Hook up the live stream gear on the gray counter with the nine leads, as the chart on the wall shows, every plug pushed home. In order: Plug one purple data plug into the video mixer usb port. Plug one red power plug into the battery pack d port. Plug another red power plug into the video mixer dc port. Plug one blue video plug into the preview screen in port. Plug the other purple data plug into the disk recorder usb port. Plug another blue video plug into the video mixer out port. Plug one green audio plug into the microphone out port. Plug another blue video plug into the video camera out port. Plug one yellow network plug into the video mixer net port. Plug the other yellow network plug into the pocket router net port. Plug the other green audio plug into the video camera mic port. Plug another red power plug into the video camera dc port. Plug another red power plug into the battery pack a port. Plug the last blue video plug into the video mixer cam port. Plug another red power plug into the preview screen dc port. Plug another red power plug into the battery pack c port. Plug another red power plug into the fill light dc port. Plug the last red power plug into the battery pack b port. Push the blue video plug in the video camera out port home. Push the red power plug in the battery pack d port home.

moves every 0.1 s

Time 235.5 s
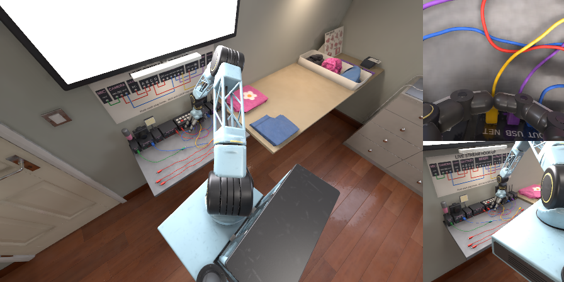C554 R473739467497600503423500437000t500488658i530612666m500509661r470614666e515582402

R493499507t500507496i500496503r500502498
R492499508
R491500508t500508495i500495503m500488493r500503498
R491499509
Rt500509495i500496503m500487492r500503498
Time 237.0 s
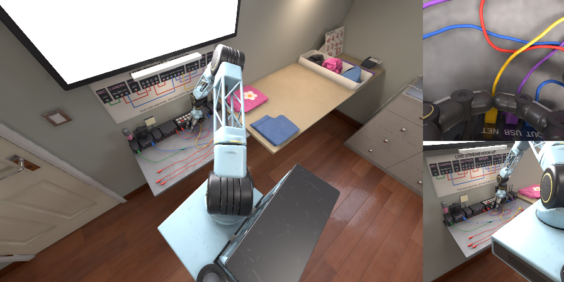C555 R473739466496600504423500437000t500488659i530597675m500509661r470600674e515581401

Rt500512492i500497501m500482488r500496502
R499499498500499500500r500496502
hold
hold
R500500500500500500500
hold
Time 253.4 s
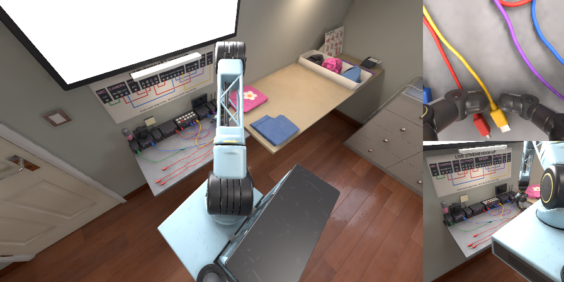C554 R519746455500600503464498593010t500482658i530625657m500515660r470625657e517575399

R501501501t500504500m500496500
R502501502t500505500m500495500
R503501502m500495500
R503501502t500504500m500495500
R503501502t500504500m500495500
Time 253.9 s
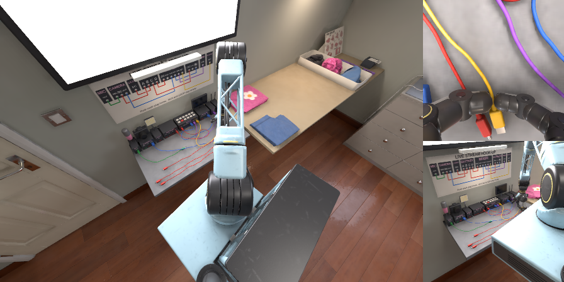C554 R520746456500600503464498593000t500487658i530625657m500510660r470625657e518575399

Rt500504500m500500499
R501501501t500504500m500501500
R501501501t500502498i500499501m500495497r500499501
R501501502t500505496i500495504m500487493r500494506
Rt500508494i500493506m500481490r500493506
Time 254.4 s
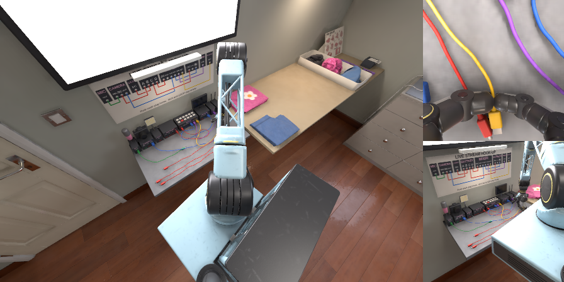C554 R521746457500600502464498593000t500489657i530622659m500509660r470622659e518575399

Ri500493506m500483490r500493506
Rt500506496i500492506m500488493r500492506
Rt500505497i500492506m500488493r500492506
Rt500504498i500492506m500493496r500492506
Rt500503499i500492506m500495498r500492505
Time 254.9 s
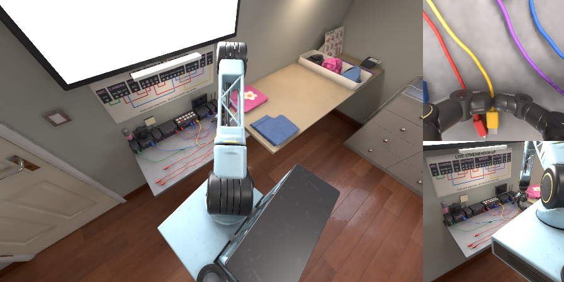C554 R521745457500600504464497593000t500487658i530615665m500508660r470615665e518575399

Ri500496503r500496502
Ri500499500r500499501
Ri500502499r500499501
R500501499t500501498i500503498m500498498r500502499
R500500499t500496499i500505496m500505499r500502498
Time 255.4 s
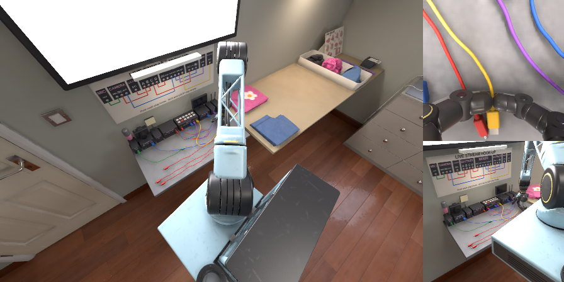C554 R521745457500600504464497593000t500487658i530617663m500509660r470615665e519575399

Rt500493500i500508493m500509500r500504497
R500500500t500492500i500505495m500510500r500505496
Ri500505496m500507501r500507494
Rt500497500i500505496r500507493
Ri500503497r500506495
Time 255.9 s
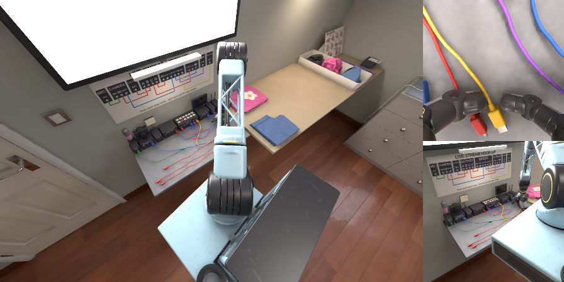C554 R521745457500600503464497593016t500479658i530622660m500518660r470622658e518575399

Ri500504496r500503497
hold
hold
R499485499t500497500m500503500
R497471499t500493500m500507500
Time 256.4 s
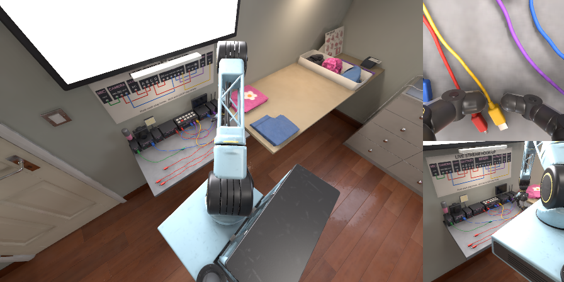C555 R521742456500600503464497593018t500478658i530624657m500520660r470624657e518574398

R494460498
R492462496
R491466497
R491473497
R493485498
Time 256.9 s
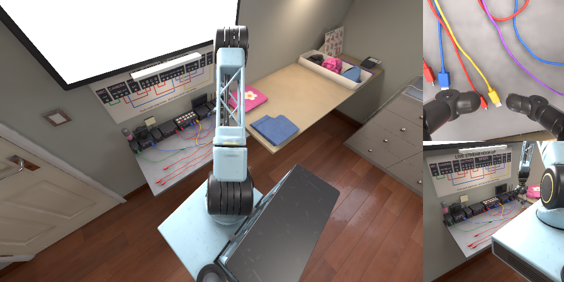C554 R517725455500600503464497593030t500472657i530624657m500525660r470624657e515560392

R497495499
hold
hold
hold
R507510501500501500500t500505500m500496500
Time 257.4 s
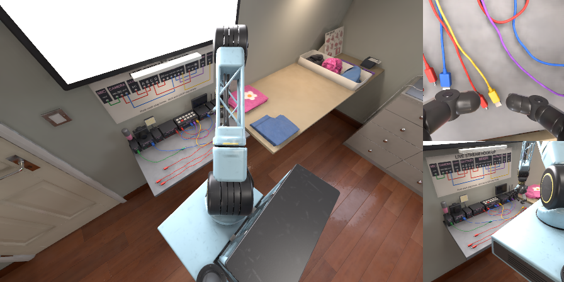C554 R516725455500600503464497593030t500472658i530624657m500525660r470624657e515559391

R514520503499502500500t500506500m500495500
R516530504499502500500m500495500
R512531504499502501500t500501500i500499501m500498499r500499501
R507530501t500502499i500495504m500496498r500498503
R504525501t500501500i500501500m500499500r500501500
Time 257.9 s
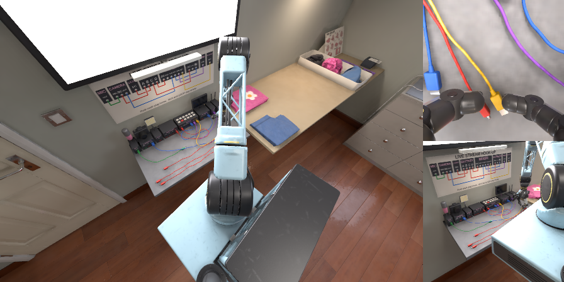C554 R522739457499600501467499594019t500477657i530622659m500520659r470624658e519570397

R501516499t500499500i500501500m500498500r500500501
Rt500502499i500497502m500495499r500496503
R500500500t500500501i500500499m500500501r500499500
Ri500501499r500503497
Ri500503497m500503501r500505496
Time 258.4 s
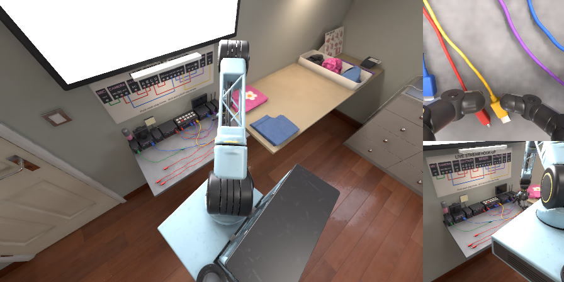C555 R522742456499600501467499594017t500478658i530620661m500518660r470620661e520573398

R500501500
R500503500501501499500i500505496r500505496
R500505501t500501499i500505496r500502498
R500506501i500508493
R501506500i500504496r500501498
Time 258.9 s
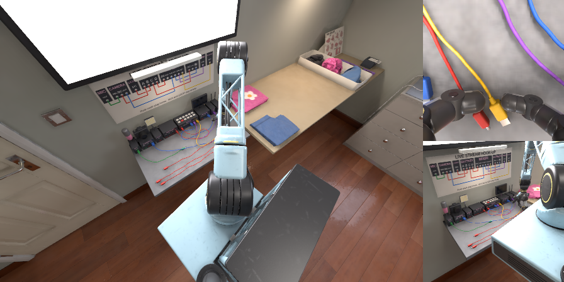C554 R523744457500600502468498595018t500478658i530624658m500519660r470622659e519574399

R501506499r500503497
R500505499
R499503500r500503497
R500500500r500503497
Rr500504496
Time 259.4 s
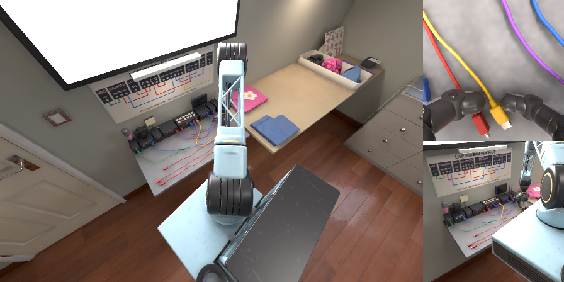C554 R523746457500600502468498595018t500478657i530625657m500519660r470621661e519576400

Rt500499501
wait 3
Rt500500501r500503497
R499500500t500504500m500497500
Rt500505500m500495500
Rr500504496
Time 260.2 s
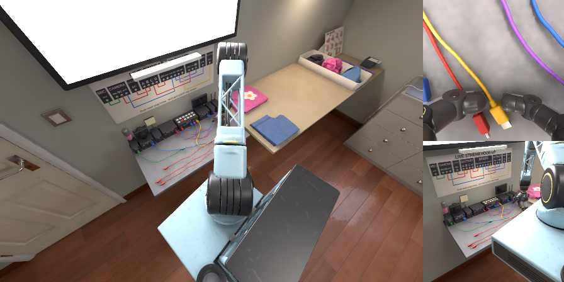C554 R523746457500600502468498595014t500480658i530625657m500517660r470620661e519576399

Rt500501499i500500501m500499499r500504496
Rt500502499i500496504m500496498r500502498
Rt500504498i500493506m500493496r500498502
Rt500505497i500491508m500492496r500495504
Rt500505498i500490508m500493497r500493506
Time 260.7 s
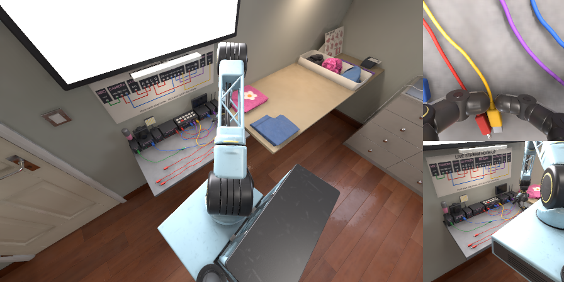C554 R522746457500600502468498595002t500484656i530618663m500510657r470618663e519576399

Ri500492506m500497499r500492506
Rt500503500i500492506m500497500r500492506
Rt500502500i500492505m500498500r500493505
Rm500499501
Rt500501501i500497502m500500501r500497502
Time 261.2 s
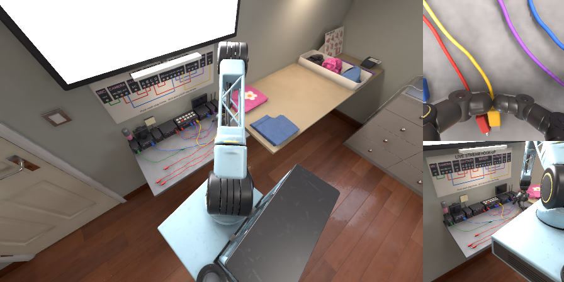C554 R522745457500600504468497595000t500486656i530613666m500509658r470613667e519575399

Ri500495503m500501501r500499500
Ri500496502r500502499
Ri500499501
Ri500500499m500499500r500500499
R502502500t500504498i500499501m500494497r500500499
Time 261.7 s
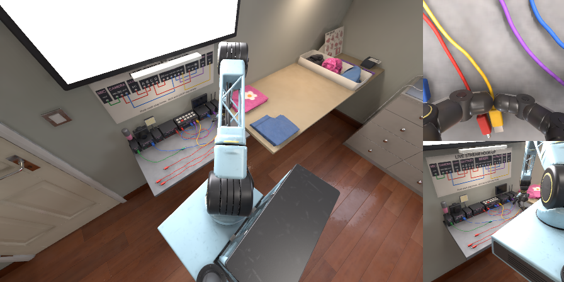C554 R522745457500600503468497595000t500487657i530615665m500510659r470615665e519575399

R503502501t500502499i500498501m500496498r500498501
R503502501m500496499r500497502
R504501501i500498501m500497499r500498502
R503502501i500499501r500499501
R503502501
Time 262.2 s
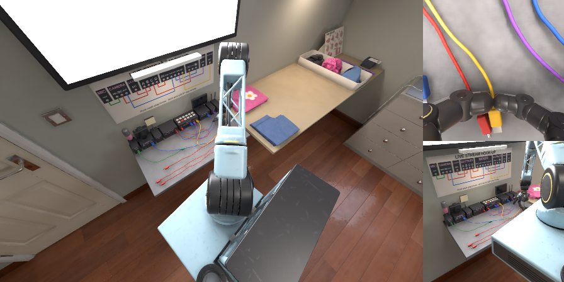C554 R524745457500600503467497594000t500488657i530615665m500509659r470615665e520576399

R502502501
R503502501i500499500
R503502501
hold
R502501501i500500501
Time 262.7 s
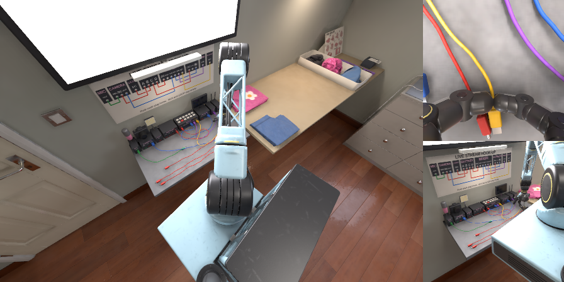C554 R524745458500600503467497594000t500488657i530615664m500509659r470615665e521576399

hold
Ri500499501
Ri500501499
R501502500i500503498
Ri500499500
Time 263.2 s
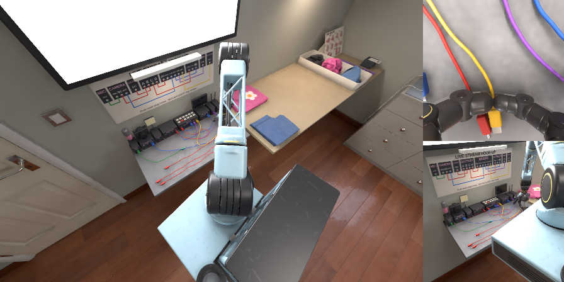C554 R524745458500600503467497594000t500488657i530618663m500509659r470615665e521576400

Ri500499500
Ri500504497r500502498
Ri500504497r500509492
hold
Ri500504497r500509492
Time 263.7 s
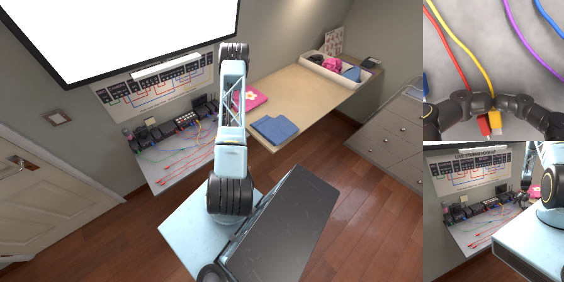C554 R524746458500600503467497594000t500488657i530619662m500509659r470621659e520576400

Ri500504497r500503498
Rr500500501
Ri500504497r500499502
hold
hold
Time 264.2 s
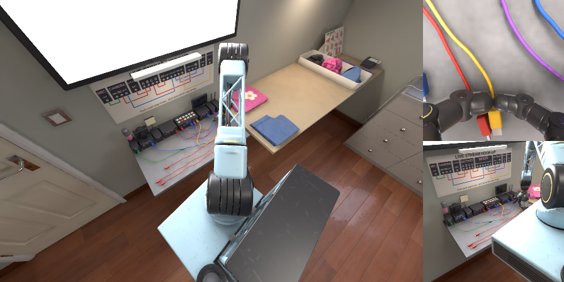C554 R524746458500600502468498595000t500488657i530623658m500509659r470624658e520576400

hold
R498499499
R495498498
R493497497
R493494498
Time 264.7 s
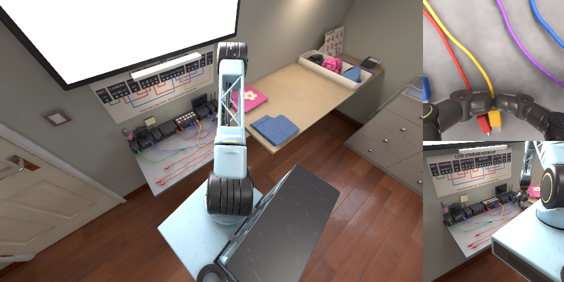C554 R522745457500600502468498595000t500488657i530622659m500509659r470623659e519575399

R494483501500499500500i500504497r500503497
R496473505500496500500
R498470508500489500500
R500475509500480500500i500502498r500504497
R501480512500474500500
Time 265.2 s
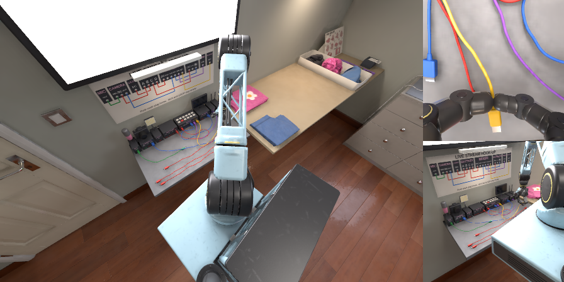C554 R521733460500600502450498586000t500488657i530626656m500509659r470624657e520568396

R501483515501471500500
R503487516501471500500
R504490517501471501500
R505494517501471501500
R505496517501471501500
